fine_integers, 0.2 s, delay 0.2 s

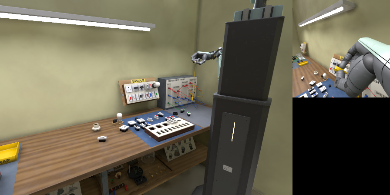R 234 418 478, -76 15 -63, -16 90 41, 0, tips 23 42 129, 25 66 132, 8 54 78, -13 51 69. Base. Camera -1075 -131 551, 75 61 -26, 63 -77 0
23412,41807,47795,4093,-22488,-4042,0,2321,4185,12864,2451,6637,13164,806,5375,7826,-1344,5091,6905,0,0,0

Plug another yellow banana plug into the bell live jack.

23664,41845,47735,4082,-22476,-4042,36,2382,4592,12664,2477,6309,13018,805,5379,7845,-1346,5088,6914,0,0,0
